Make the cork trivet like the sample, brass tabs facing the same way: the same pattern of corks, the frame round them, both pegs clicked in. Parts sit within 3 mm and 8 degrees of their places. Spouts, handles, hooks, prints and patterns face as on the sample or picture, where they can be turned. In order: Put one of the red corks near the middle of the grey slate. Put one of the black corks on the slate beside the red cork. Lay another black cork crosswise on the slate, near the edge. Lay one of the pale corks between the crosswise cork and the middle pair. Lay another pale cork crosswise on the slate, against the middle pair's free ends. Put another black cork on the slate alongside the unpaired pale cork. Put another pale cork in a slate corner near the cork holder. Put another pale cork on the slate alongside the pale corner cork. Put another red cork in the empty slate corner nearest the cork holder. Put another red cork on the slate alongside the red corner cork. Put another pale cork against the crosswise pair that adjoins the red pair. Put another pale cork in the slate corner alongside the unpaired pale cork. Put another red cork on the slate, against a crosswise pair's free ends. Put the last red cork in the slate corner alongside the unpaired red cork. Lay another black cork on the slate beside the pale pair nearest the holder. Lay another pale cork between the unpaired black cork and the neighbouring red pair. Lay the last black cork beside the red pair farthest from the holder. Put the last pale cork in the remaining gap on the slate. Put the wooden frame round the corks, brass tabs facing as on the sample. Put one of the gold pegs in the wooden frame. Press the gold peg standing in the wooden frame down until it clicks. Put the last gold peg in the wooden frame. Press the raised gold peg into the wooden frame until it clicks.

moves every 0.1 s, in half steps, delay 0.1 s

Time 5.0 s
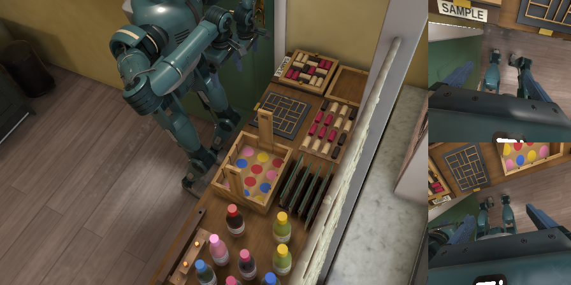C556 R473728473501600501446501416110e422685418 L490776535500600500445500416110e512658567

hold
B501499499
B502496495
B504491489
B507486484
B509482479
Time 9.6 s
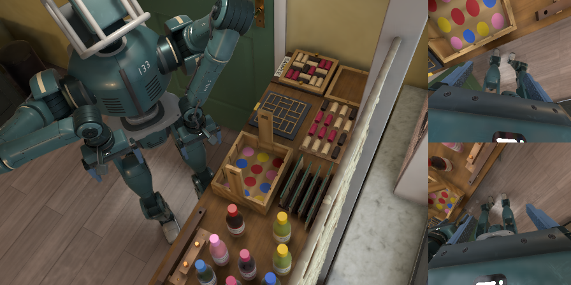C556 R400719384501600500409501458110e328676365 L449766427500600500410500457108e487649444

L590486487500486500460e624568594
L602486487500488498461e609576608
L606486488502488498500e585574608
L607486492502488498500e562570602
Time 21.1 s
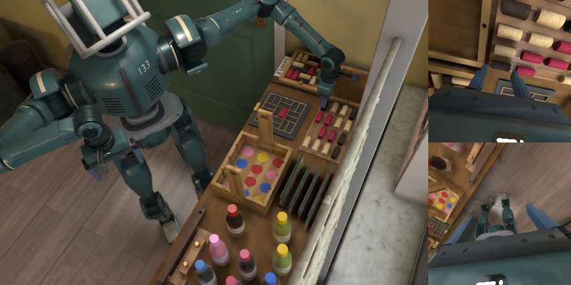C556 R401719384501600500409501458110e328676365 L560793487500600500450500413051e508709533

hold
hold
L498504498500498500500
L499510496
L499514496
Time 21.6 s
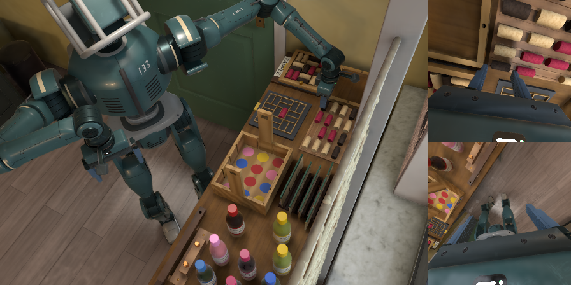C556 R401719384501600500409501458110e328676365 L560793486500600500451500413051e509709532

L500516500
L500514500
L500512500
L500508500
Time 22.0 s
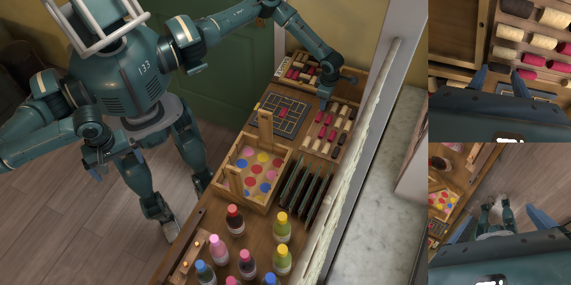C556 R401719384501600500409501458110e328676365 L560797486500600500451500413051e510708531

hold
hold
L500500500500500500489
hold
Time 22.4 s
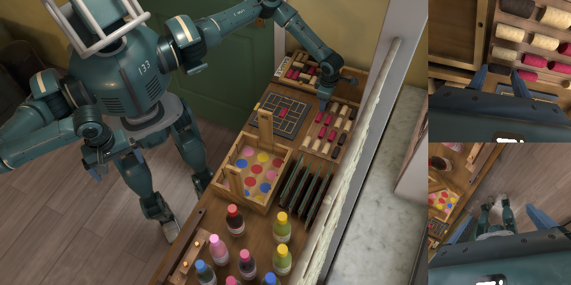C556 R401719384501600500409501458110e328676365 L560798486500600500451500413051e510708531

hold
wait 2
L500496500500500500493
L500490500500500500504
L498476500
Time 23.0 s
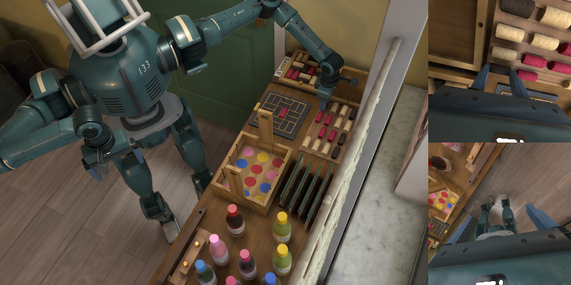C556 R401719384501600500409501458110e328676365 L560797486500600500451500413044e510708531

L496464499
L490464498
L478470498498500502500
L456482498e475506530
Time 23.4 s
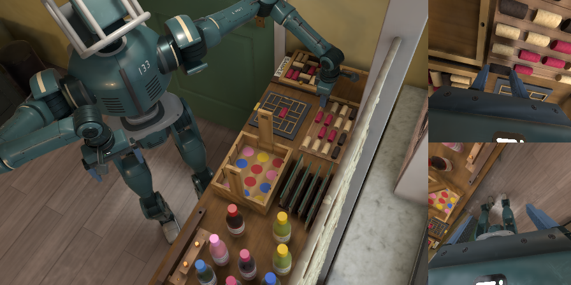C556 R401719384501600500409501458110e328676365 L559791486500600500451500413044e508708534

L431494498497500504500e465506539
L413500497495500503500e461504540
L401500495495502503500e456500541
L397500494495502503500e455502539
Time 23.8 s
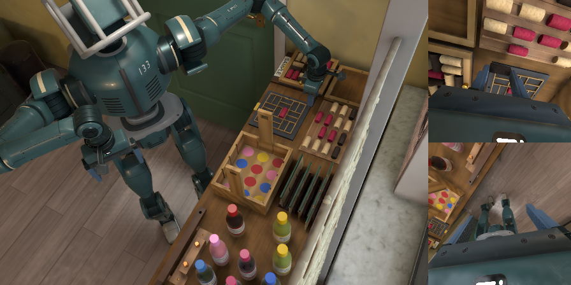C556 R401719384501600500409501458110e328676365 L545788485499600497451497413044e500709541

L399500497
L409500497497500504500
L421500497495502503500
L446504497495502503500e475504516
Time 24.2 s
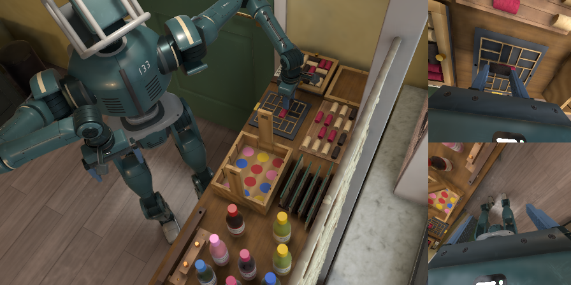C556 R400719384501600500409501458110e328676365 L521788483497600494450494414044e489708550

L470508499
L486514500
L496516501
L502512500
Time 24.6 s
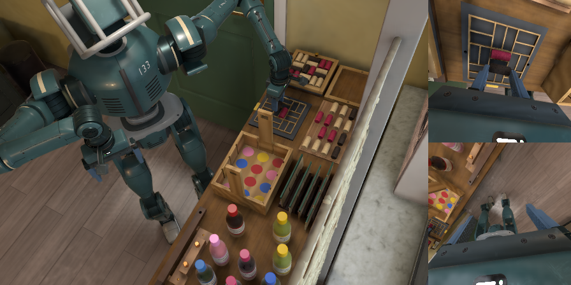C556 R401719384501600500409501458110e328676365 L514790483496600493450492414044e488709551

hold
L500502500
hold
hold
hold
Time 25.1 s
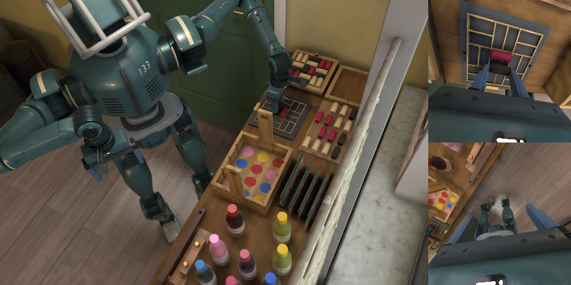C556 R401719384501600500409501458110e328676365 L515792483496600493450492414044e488709551

hold
L498502502
L496508501
L498514502
L500516502
L500514502
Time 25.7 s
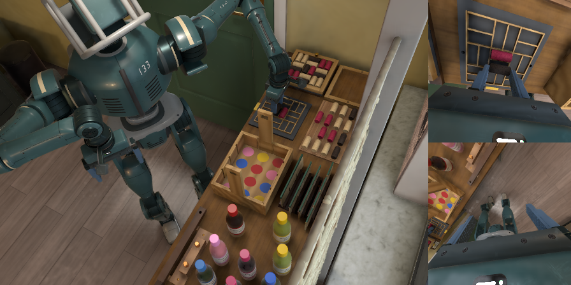C556 R400719384501600500409501458110e328676365 L514794483496600493450492414044e488709550

L502510502
L502508500
L500506500
L500504500
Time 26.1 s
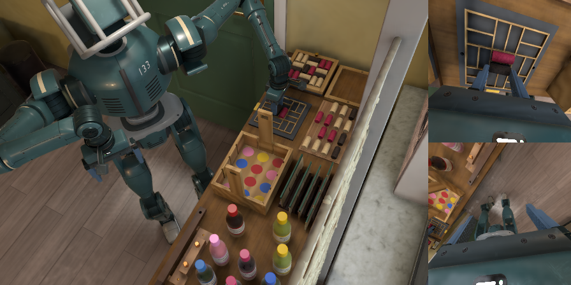C556 R401719384501600500409501458110e328676365 L514796483496600493450492414044e489709550

L500502498500500500510
L500502498500500500507
hold
hold
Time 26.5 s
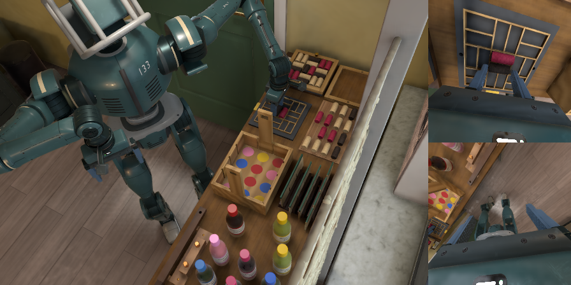C556 R401719384501600500409501458110e328676365 L514797483496600493450492414051e490709550

L500498500
L500494500
L500488500
L500478500e489504506
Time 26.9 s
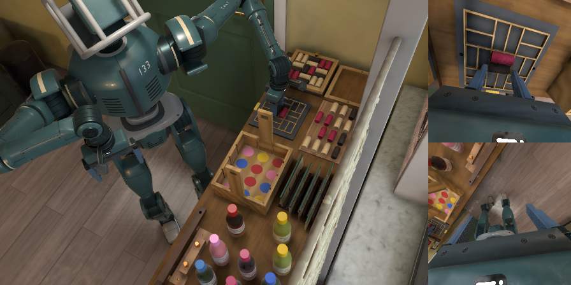C556 R401719384501600500409501458110e328676365 L514796483496600493450492414051e489709550

L504472499e488502508
L520476491
L539486484502500500500
L563496474502498498500
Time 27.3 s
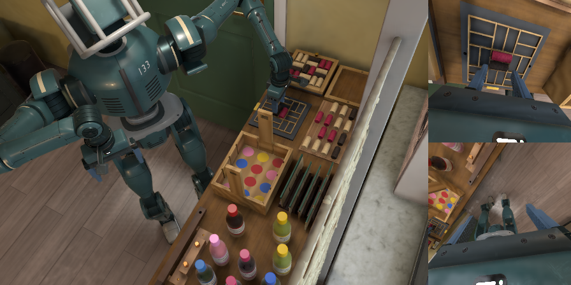C556 R400719384501600500409501458110e328676365 L517791482496600493450492414051e490709549

L583500466502498498500
L594500463502500498500
L598500462502500498500e559506441
L598500462502500498500
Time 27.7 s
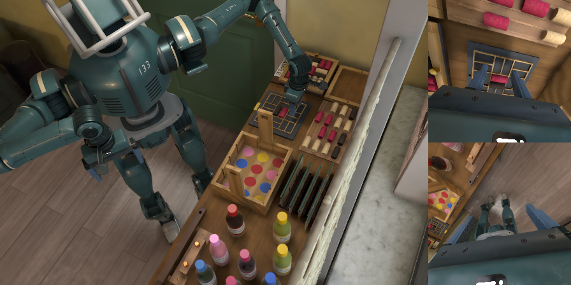C556 R401719384501600500409501458110e328676365 L536790476497600495450494414051e504710538

L598500462503498496500
L596502462503498496500
L598500462503500496500
L600498462503500496500
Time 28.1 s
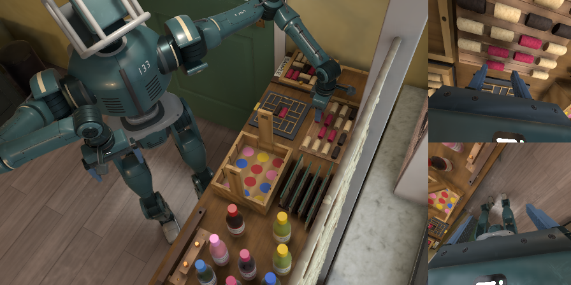C556 R401719384501600500409501458110e328676365 L558790467498600497451496413051e516707521

L596500462
L589500465502498498500
L578502471503498496500
L556502479503500496500
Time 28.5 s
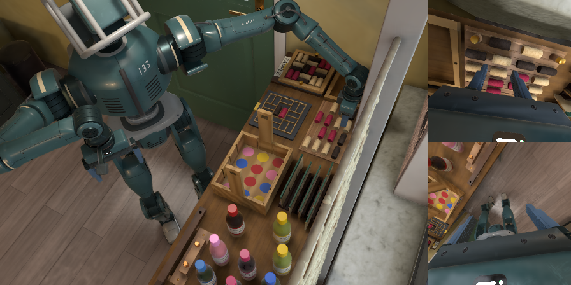C556 R401719384501600500409501458110e328676365 L578790460498600499451498413051e524705498

L534504490
L515510496
L504516501
L502512500
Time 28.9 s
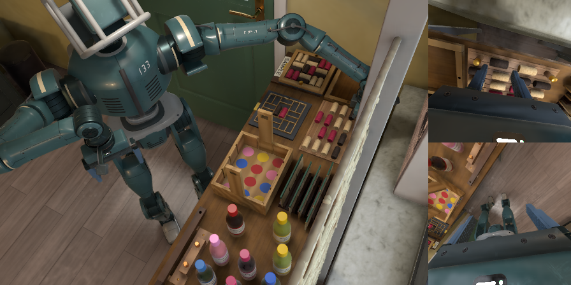C556 R401719384501600500409501458110e328676365 L585792458499600500451500413051e525707491

L502506500
hold
hold
hold
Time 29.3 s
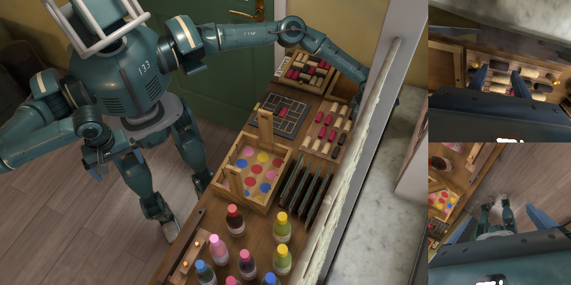C556 R401719384501600500409501458110e328676365 L585793458500600500451500413051e525708491

L502506500
L506512499
L506518499
L502522500
L502520500
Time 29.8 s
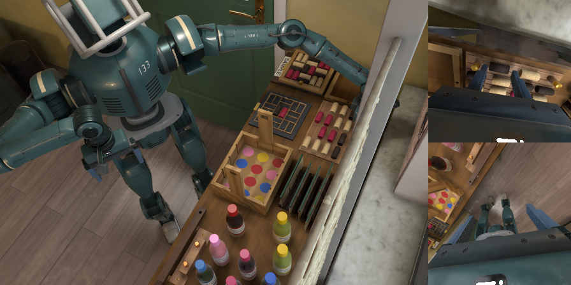C556 R401719384501600500409501458110e328676365 L586796458499600500451500413051e525710488

L502514498
L500508500
hold
L500502502
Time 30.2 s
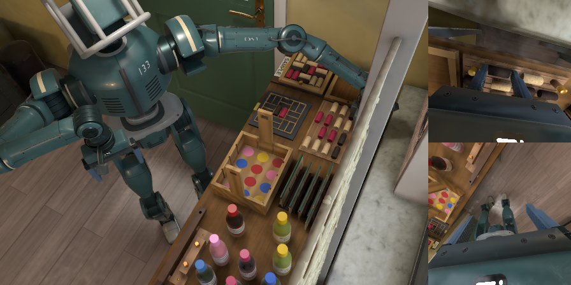C556 R401719384501600500409501458110e328676365 L586799457499600500451500413051e525712486

L500500500500500498489
hold
L500500500500500500500
hold
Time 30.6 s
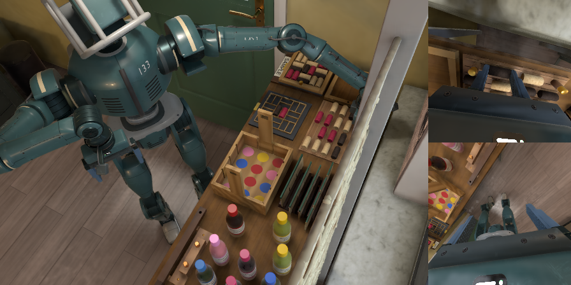C556 R401719384501600500409501458110e328676365 L586799458500600500451500413045e525711487

L500500500
L500496500500500500493
L500488500500500500504
L500474500
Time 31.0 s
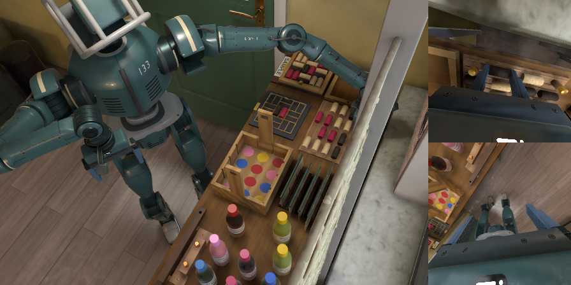C556 R401719384501600500409501458110e328676365 L586798458500600500451500413044e525711487

L498462500500502500500
L490458500500510502500
L481464503502518502500
L466478506502526502500
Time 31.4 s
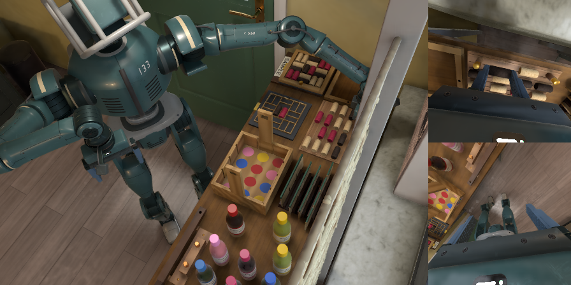C556 R401719384501600500409501458110e328676365 L585791458500600500448500414044e525707492

L452490508501534504500
L441498510499536504500
L435500511499536504500
L431500510499536504500
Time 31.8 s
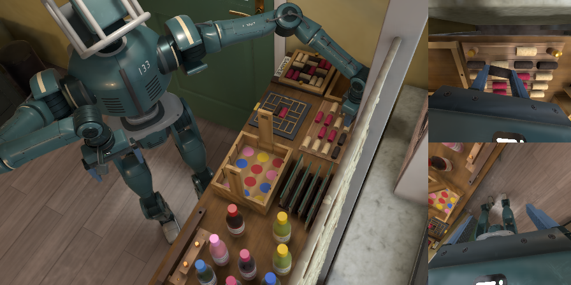C556 R401719384501600500409501458110e328676365 L574788459499600501427500431044e522705507

L431500510501538504500
L433500511501538504500
L433500511499536504500
L431502510499536504500
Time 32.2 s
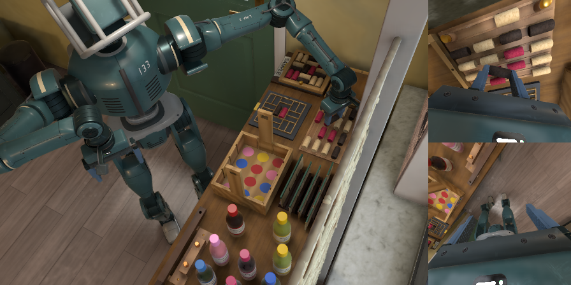C556 R401719384501600500409501458110e328676365 L558788461497600502411498455044e518706518

L431500510501536504500
L433500511501536504500
L433500511499536504500
L433500511499536504500
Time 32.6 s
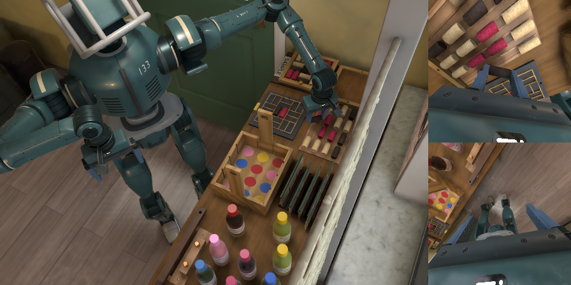C556 R401719384501600500409501458110e328676365 L543788463496600503402497482044e514706526

L433500511499538504500
L431500510499538506500
L431500510499536506500
L434500509499536504500e484504522
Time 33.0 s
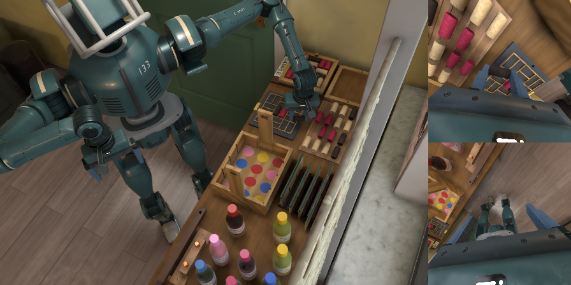C556 R401719384501600500409501458110e328676365 L530788465495600503400495507044e511706530

L434500509499536504500
L437500510499536506500
L448502509499534506500
L462504506499530504500
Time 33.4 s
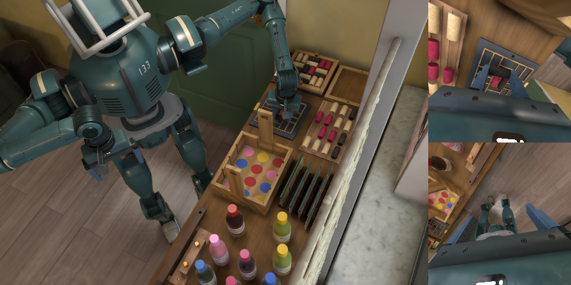C556 R400719384501600500409501458110e328676365 L514788467493600504408492538044e507706534

L477506504500522502500
L489512502500512502500
L498516502
L500512500
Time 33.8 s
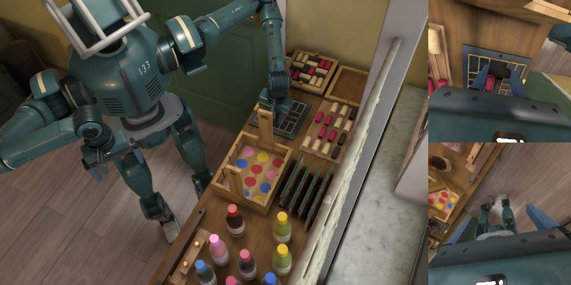C556 R400719384501600500409501458110e328676365 L509790468492600505414491550044e508705534

L500506498
hold
hold
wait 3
L499510504
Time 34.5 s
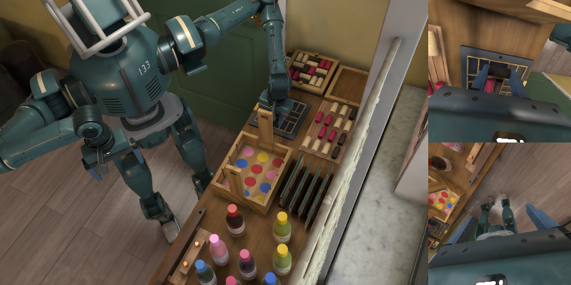C556 R401719384501600500409501458110e328676365 L509792468492600505414491550044e508705533

L501518506
L501520504
L500518502
L500514498
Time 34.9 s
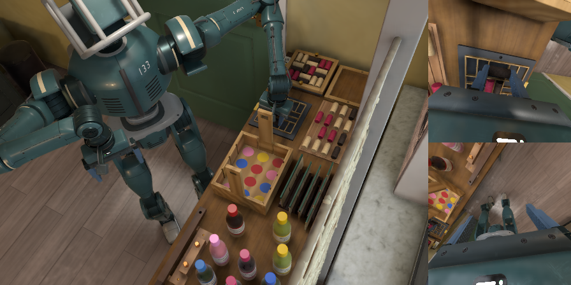C556 R401719384501600500409501458110e328676365 L509795469492600505414491550044e509705532

L502510498
L502508500
L500508500
L498506500
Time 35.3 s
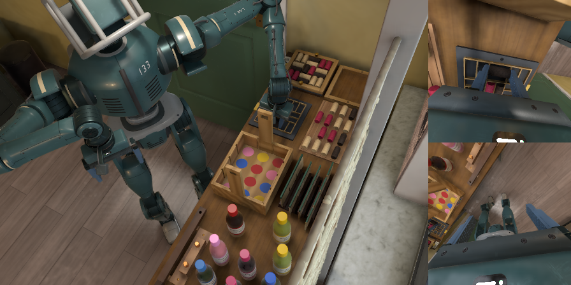C556 R401719384501600500409501458110e328676365 L510797468492600505414491550044e510705531

L498502500500502498510
L500500500500502500507e495506507
L500500500500500500500e497506506
hold
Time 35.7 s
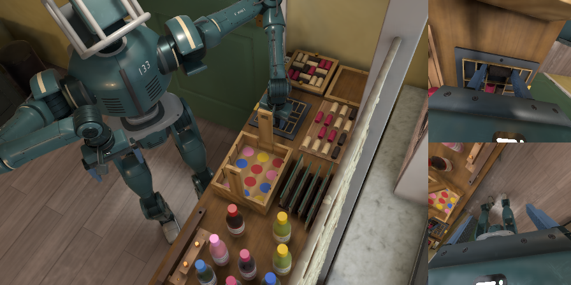C556 R401719384501600500409501458110e328676365 L510798468492600504414491551051e510706531

hold
L500494500
L500488500
L502476498500498500500
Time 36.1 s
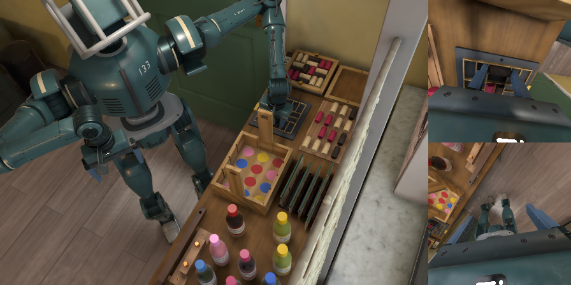C556 R401719384501600500409501458110e328676365 L509797468493600505414491550051e509706532

L505466497500494500500
L515470493500482500500
L526482488500472498500
L542492483502464498500
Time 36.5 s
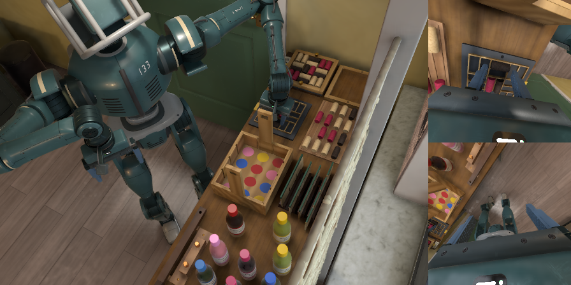C556 R400719384501600500409501458110e328676365 L511791468493600504411492545051e508705534

L555498477502462498500
L559502474500462498500
L562502472501462496500
L562500472501462496500
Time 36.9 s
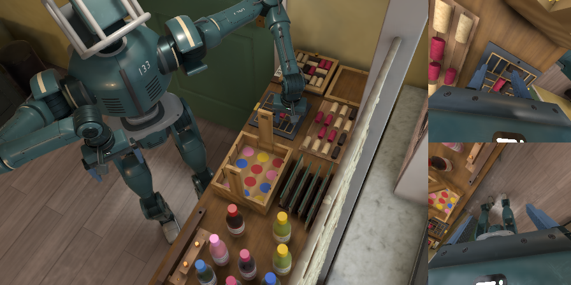C556 R401719384501600500409501458110e328676365 L522791463492600503402492518051e511706529

L561500474501462496500
L561500474503462496500
L561500474503462496500
L561500474501462496500
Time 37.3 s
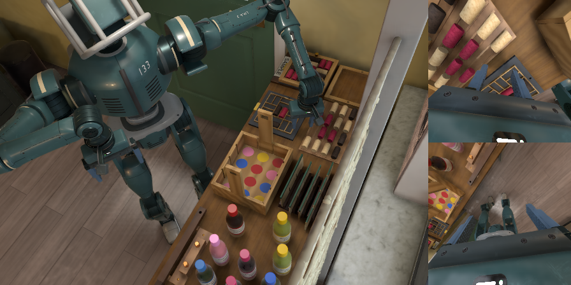C556 R401719384501600500409501458110e328676365 L538790457493600502401494485051e517706519

L561500474501462496500
L561500474501462496500
L561500474501462496500
L561500474501462496500
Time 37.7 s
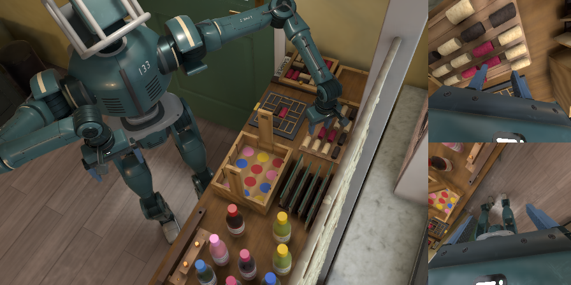C556 R401719384501600500409501458110e328676365 L552790452494600501410495456051e521706510

L561500474499462494500e517496450
L561502474499462494500e515496446
L561500474501462494500e512498441
L559500476501464494500
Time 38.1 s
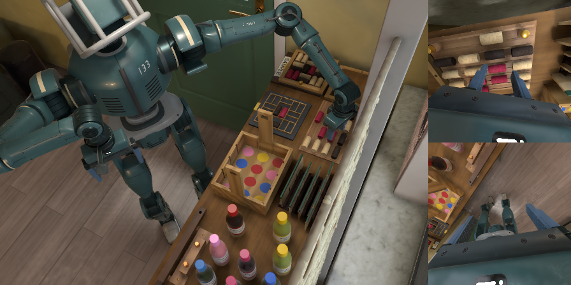C556 R401719384501600500409501458110e328676365 L564790447497600500424497435051e524705501

L552500479499464496500
L537506484499468496500
L524510490501476496500
L511516496500486498500
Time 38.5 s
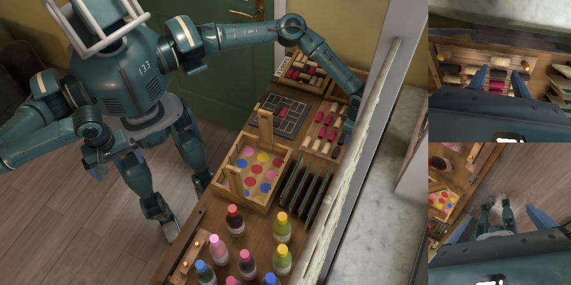C556 R401719384501600500409501458110e328676365 L575791442499600500445499417051e525707490

L504520501
L500514500
L500506500
hold
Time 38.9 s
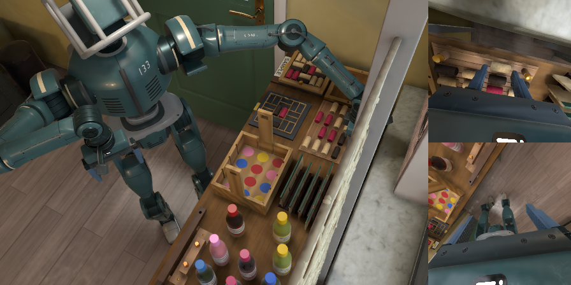C556 R401719384501600500409501458110e328676365 L577794442500600500450500413051e526708487

hold
L500504498500498498500
L501508496
L501512496500498500500
